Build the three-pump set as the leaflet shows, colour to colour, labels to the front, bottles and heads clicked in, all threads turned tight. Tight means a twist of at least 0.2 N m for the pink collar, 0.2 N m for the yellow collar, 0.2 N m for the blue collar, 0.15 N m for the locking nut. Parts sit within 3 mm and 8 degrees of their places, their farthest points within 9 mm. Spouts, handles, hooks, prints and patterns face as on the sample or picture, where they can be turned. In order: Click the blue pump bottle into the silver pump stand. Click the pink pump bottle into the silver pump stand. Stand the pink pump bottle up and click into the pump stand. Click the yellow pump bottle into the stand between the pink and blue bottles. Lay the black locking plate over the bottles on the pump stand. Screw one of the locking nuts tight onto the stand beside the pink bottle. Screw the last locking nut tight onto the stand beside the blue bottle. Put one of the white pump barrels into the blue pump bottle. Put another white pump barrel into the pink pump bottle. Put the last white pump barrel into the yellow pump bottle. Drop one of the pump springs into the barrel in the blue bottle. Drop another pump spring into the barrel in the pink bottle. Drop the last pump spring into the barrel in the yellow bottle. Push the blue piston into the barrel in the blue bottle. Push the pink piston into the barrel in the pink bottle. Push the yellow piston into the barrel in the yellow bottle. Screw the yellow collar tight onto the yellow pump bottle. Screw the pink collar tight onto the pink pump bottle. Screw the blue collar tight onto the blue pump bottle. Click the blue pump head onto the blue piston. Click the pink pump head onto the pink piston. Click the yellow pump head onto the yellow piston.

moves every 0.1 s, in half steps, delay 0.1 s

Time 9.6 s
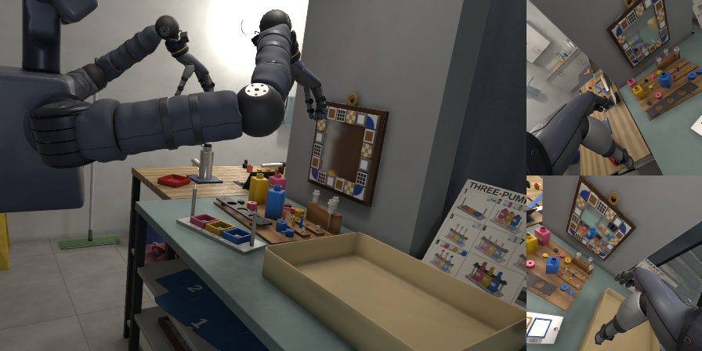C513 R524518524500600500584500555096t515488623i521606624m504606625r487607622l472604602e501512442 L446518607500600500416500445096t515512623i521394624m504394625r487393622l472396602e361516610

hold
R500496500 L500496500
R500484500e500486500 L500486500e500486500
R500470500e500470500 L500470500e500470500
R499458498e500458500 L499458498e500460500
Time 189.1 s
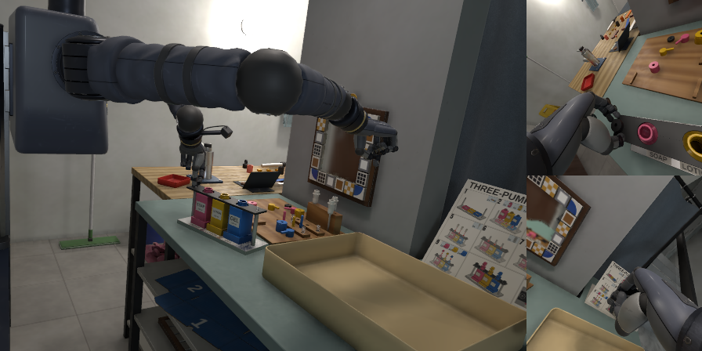C513 R574538501536590523577457548000t521544580i518547624m506544575r490540566l478539560e504500405 L460579562500600499498499400030t515476624i524431625m506431625r490459563l478461558e419507602

L500498500501452502500
Lr500501501
L498500501500498500500
hold
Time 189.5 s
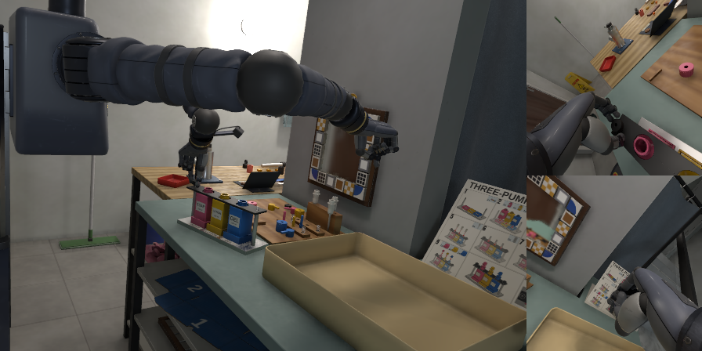C513 R575539501536590523577457548000t521544580i518547624m506544575r490540566l478539560e504500405 L460579562500600500537500407030t515476624i524431625m506431625r490460565l478461559e426500596

hold
L502498499500504500500t500496500i500504500m501504500
L502498499
L501500502500506500500t500496500i500505500m500504500
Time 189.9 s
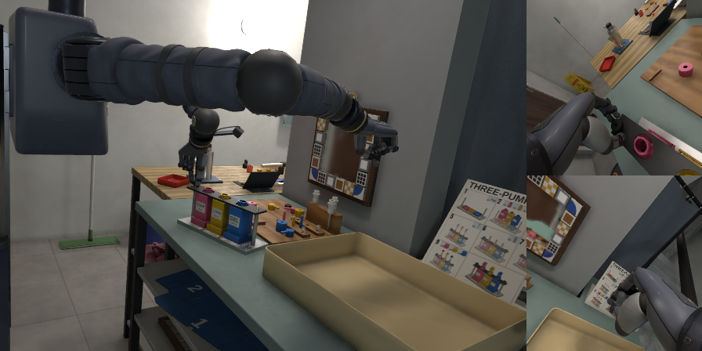C513 R575539501536590524577457548000t521544580i518547624m506544575r490540566l478539560e504500405 L460579562500600500536500407026t515474624i524433625m506433625r490460566l479461559e426500596

L501500502498512501500t500496500i500504500m500504500
L500500500498546501500t500498500i500501500m500501500e492476506
L500500500500582500500t500493498i499503499m500503499r500499498l500500498
L500500500500598500500t500489497i499505498m500504498r500500497l501500497
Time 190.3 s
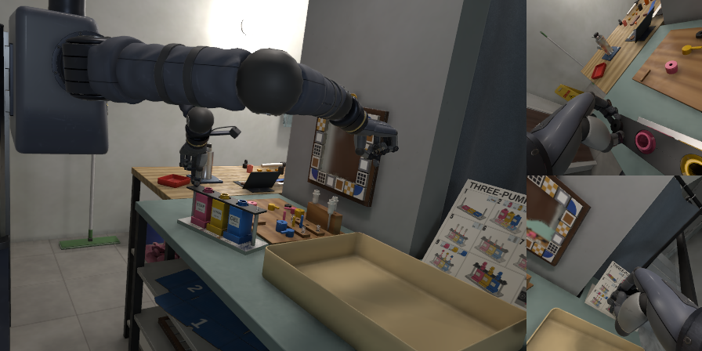C513 R574538501536590524577457548000t521544580i518547624m506544575r490540566l478539560e504500405 L460579562499600500513500401020t516471624i524436625m506436625r490460566l479461559e425498597

L500500500499600498500m500505498r500500497e457464529
L500500500499600498500t501489497m500506498r500500497l501499497
L500498500500602500500r500500497e426480548
L500500500500602500500t501487496i499505499r500500497l500500498e399516562
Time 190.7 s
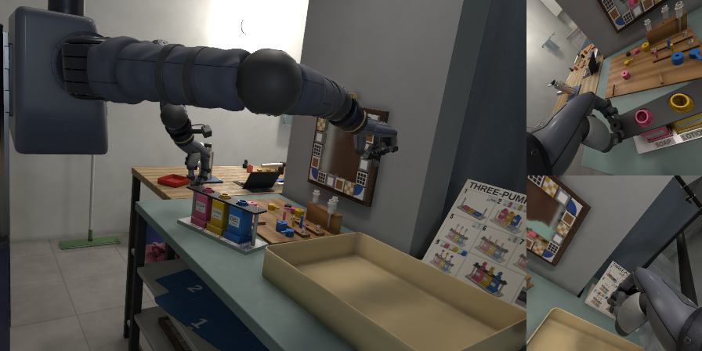C513 R574538501536590524577457548000t521544580i518547624m506544575r490540566l478539560e504500405 L460579562499600500441499419017t515469624i524437625m506437625r490460562l479460556e417491603

L500500500499602498500r500500497l500500498e379536563
L500498500499602498500t500490497i499504499l500500498e381532549
L500500500499602498500t500491498m500504499r500499498l500499498
L502502499500602500500t500490498m500505499l500499498
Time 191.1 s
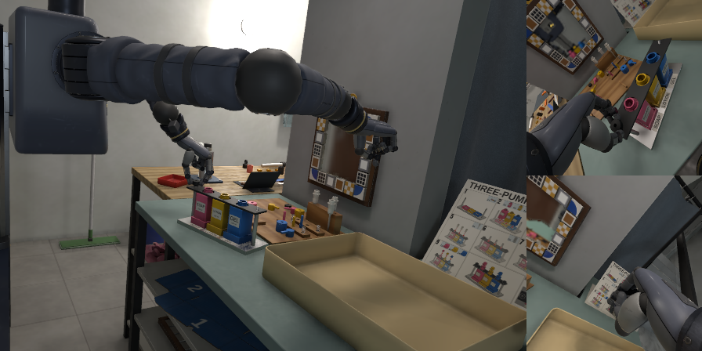C513 R574538501536590523577457548000t521544580i518547624m506544575r490540566l478539560e504500405 L460579562499600500402499482017t516469624i523437625m506437625r490460558l479460553e394495615

L501500497498594501500t500488497i500505499m499506498r499499498
L502498499497558499500r499499499l500499499
L502498499499522498500
L502500499t500488497m500505498r500498499
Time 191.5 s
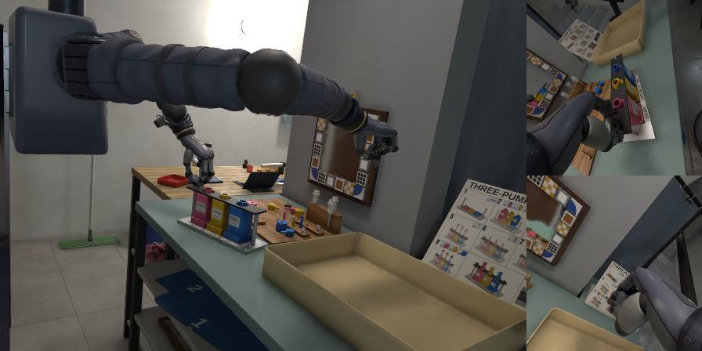C513 R574539501536590523577457548000t521544580i518547624m506544575r490540566l478539560e504500405 L460579562500600500407500536017t516470624i524438625m506438625r490459557l478459551e388485615

Lt500490497i499503499m501504499
Lt500494498i499502499m500502499
L502500499500496500500t500498500i500501500m500501500r500501500
L502500499500488500500t500501500i500499500m499500500
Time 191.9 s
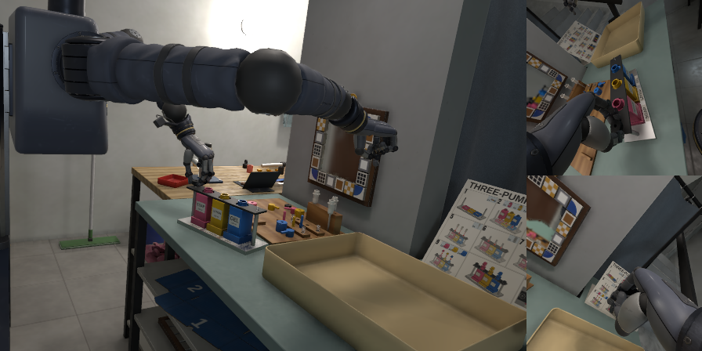C513 R574538501536590523577457548000t521544580i518547624m506544575r490540566l478539560e504500405 L460579562500600500407500536018t516470624i524438625m506437625r490457556l478458551e388485614

L501502497500458500500t500501500i500498500m500498500
L500502500500422500500t500502500i500496500m500496500
L499500503500402500500t501503500i500495500m500495500
L501498502500396500500i500495500m500496500r500501502l501502502e560548489
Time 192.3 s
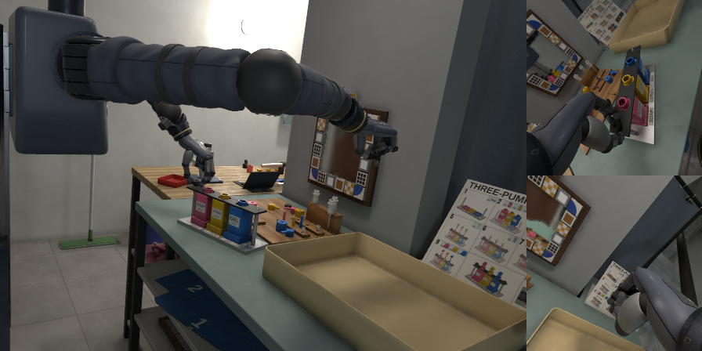C513 R574538501536590523577457548000t521544580i518547624m506544575r490540566l478539560e504500405 L460579562499600500400499506022t515473625i524436625m506435625r490458556l478458551e386495617

L502498499502396499500t500502500r500501506l501503503
L503500496502398499500r500501505l500502505e597534465
L501500497503396501500m501499500e599526460
L498500501501396502500r500500502l500500502e589528454
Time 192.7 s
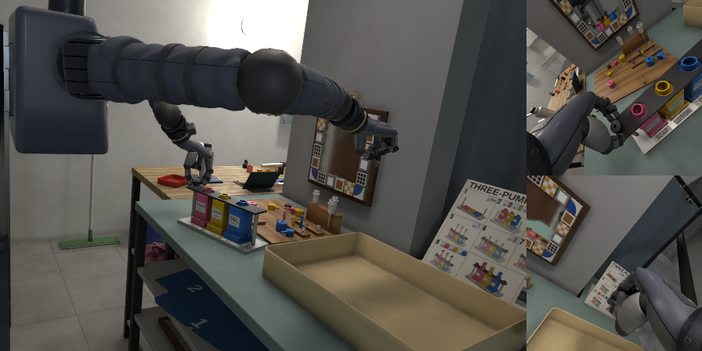C513 R575538501536590523577457548000t521544580i518547624m506544575r490540566l478539560e504499405 L460579562500600499430499428029t515475625i524431625m506431625r490459561l478461555e401505612

L498500501501396502500r500500502l501500502e579520452
L499500498501398502500r500500502e577488448
L499500498501398502500r500500502l501500502e574454448
Re500498500 L500498500503402501500r500500502l500500502e558448452
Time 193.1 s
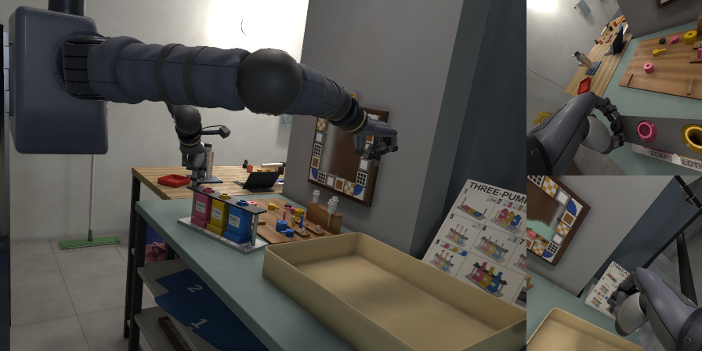C513 R574538501536590523577457548000t521544580i518547624m506544575r490540566l478539560e504500405 L460579562500600499499499400030t515476625i524431625m507431625r490459564l479461558e419507602

L500498500503434501500r500500502
L500498500501474502500
hold
hold
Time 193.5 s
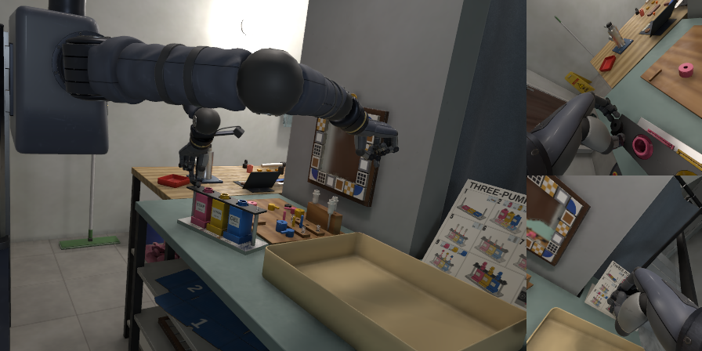C513 R575539501536590523577457548000t521544580i518547624m506544575r490540566l478539560e504499405 L460579562500600500538500407030t515476625i524431625m507431625r490459566l478461559e426501596

L498500501500504500500t500496500i500502500m500503500
L498502501500506500500t500494500i500504500m500505500
Le500490500
L500500500500512500500i500504500m500504500
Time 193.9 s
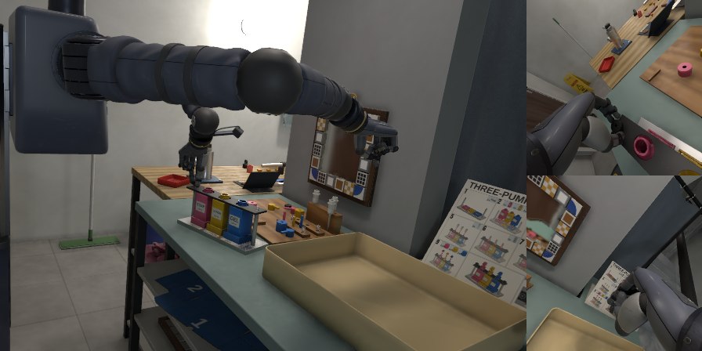C513 R574539501536590524577457548000t521544580i518547624m506544575r490540566l478539560e504499405 L460579562500600500535500407023t515472625i524433625m507434625r490459566l478461559e426501596

L500500500500546500500t500498499i500499500m499500500
L498500501500582500500t500494498i500501500m500501499r500500499l500500499
L498500501500598500500t500492498m500502499r500500497l501500497e466462527
L498500501500600500500t499493498
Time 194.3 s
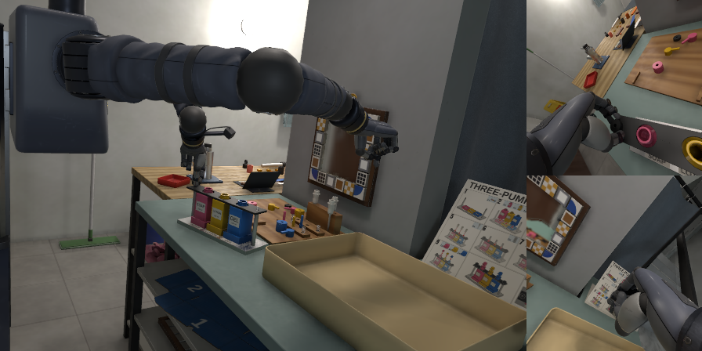C513 R575539501536590524577457548000t521544580i518547624m506544575r490540566l478539560e504499405 L460579562500600500494500400020t516470624i524435625m506436625r490459565l478461559e424497598

L498498501500602500500t499493498i500502499m500503499r500500497l501499497e444462536
L499498503498602501500t499492498r500500497l501499497e423482547
L499500503497602499500t499491497i499503499m500505498e393518563
L499500503499602498500t500489497r500500497l500500498e378534564
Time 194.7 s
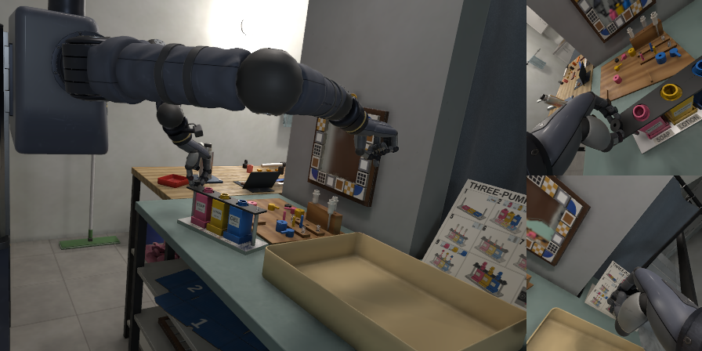C513 R574539501536590524577457548000t521544580i518547624m506544575r490540566l478539560e504499405 L460579562499600500434499425018t516469624i524436625m506436625r490459562l479460555e412491606

L499498503499602498500t500488496i499504499m500506498l500500498e377530551
L501498502499602498500t500488497r500499497
L500500500499602498500t499488497l500499498
L500500500497596499500e488428490
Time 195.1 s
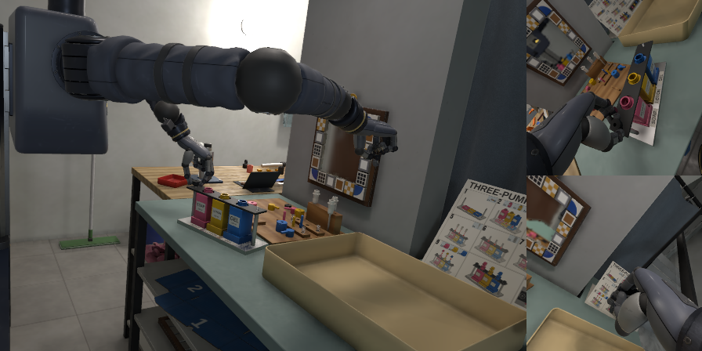C513 R574538501536590523577457548000t521544580i518547624m506544575r490540566l478539560e504499405 L460580562499600501400499501017t517468624i523436625m506436625r490459558l479460553e389495616

L503498501497560499500m500507498r499499498
L503498501499520498500
Lr499499499l500499499
hold
